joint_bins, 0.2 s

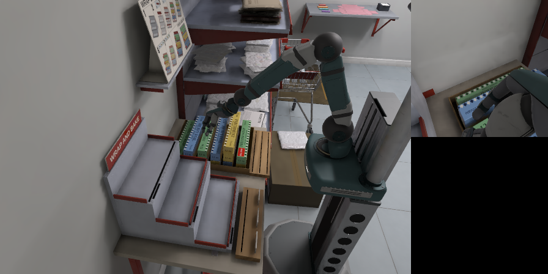R joints 4 14 123 2 62, 601 -2 1077, 34 51 -79, 63 -75 -21, 8, tips 15 31 124, 16 62 125, 6 44 75. Torso joints 689. Base. Camera 406 986 1845, 15 -77 -62, -98 -19 -1

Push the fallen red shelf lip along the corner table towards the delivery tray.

128 132 123 129 131 16 128 130 128 128 127 128 128 128 128 128 128 128 128
